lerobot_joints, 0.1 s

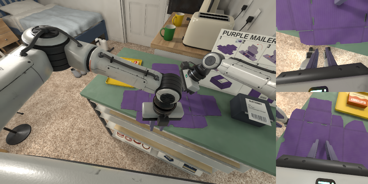R joints 71 37 -83 80 100 -66 -57, 521 -104 19, -2 48 -88, 100 5 0, 30. L joints 89 5 -104 103 87 -76 107, 327 -46 29, -2 -1 -100, 14 -99 0, 30. Torso joints 401. Base. Head 8 52. Camera 142 10 503, 61 8 -79, 13 -99 0
{"right_j1.pos": 71.2, "right_j2.pos": 37.2, "right_j3.pos": -82.6, "right_j4.pos": 79.8, "right_j5.pos": 99.7, "right_j6.pos": -66.2, "right_j7.pos": -57.0, "right_grip.pos": 23, "left_j1.pos": 89.2, "left_j2.pos": 4.6, "left_j3.pos": -103.7, "left_j4.pos": 103.2, "left_j5.pos": 87.2, "left_j6.pos": -76.3, "left_j7.pos": 106.7, "left_grip.pos": 24, "t1.pos": 401.2, "forward.pos": 0.0, "left.pos": 0.0, "turn_left.pos": 0.0, "pan.pos": 7.5, "tilt.pos": 52.0}

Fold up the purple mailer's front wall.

{"right_j1.pos": 70.4, "right_j2.pos": 36.7, "right_j3.pos": -83.1, "right_j4.pos": 79.0, "right_j5.pos": 99.0, "right_j6.pos": -65.4, "right_j7.pos": -57.3, "right_grip.pos": 23, "left_j1.pos": 89.1, "left_j2.pos": 4.6, "left_j3.pos": -103.6, "left_j4.pos": 102.9, "left_j5.pos": 87.3, "left_j6.pos": -76.3, "left_j7.pos": 106.3, "left_grip.pos": 24, "t1.pos": 400.4, "forward.pos": 0.0, "left.pos": 0.0, "turn_left.pos": 0.0, "pan.pos": 7.5, "tilt.pos": 52.0}
